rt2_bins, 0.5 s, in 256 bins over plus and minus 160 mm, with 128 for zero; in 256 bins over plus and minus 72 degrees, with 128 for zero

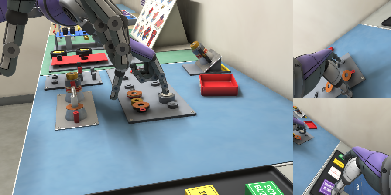R 450 -316 210, 0 0 -100, 100 0 0, 96, tips 15 -12 123, 21 106 124, 4 106 125, -13 107 122. L 598 17 45, 0 0 -100, -100 1 0, 70, tips 15 11 123, 16 -104 124, 6 -44 79, -10 -40 66. Base. Camera 457 -708 302, 20 92 -34, 97 -22 -4

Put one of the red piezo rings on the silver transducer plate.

0 128 128 128 128 128 128 0 128 128 128 128 128 128 128 128 128 128 128 128 130 141 128 128 128 128 119 128 117 129 127 141 127 128 128 127 128 128 128 128 128 128
